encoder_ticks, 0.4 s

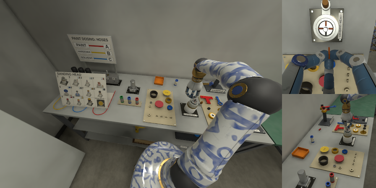R joints 38 28 36 90 -27 69 -145, 529 -136 1046, 0 -15 -99, -87 50 -7, 0, tips 0 -8 146, 7 4 146, -6 3 146. Torso joints 539. Base. Head 9 47. Camera 19 163 1563, 67 10 -73, 15 -99 0
2479,2362,2459,3073,1745,2829,401,0,0,-8,146,7,4,146,-6,3,146,539,0,0,2048,2145,2584

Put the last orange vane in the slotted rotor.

2470,2383,2440,3062,1710,2815,406,0,0,-1,143,0,-2,141,0,1,143,539,0,0,2048,2143,2582
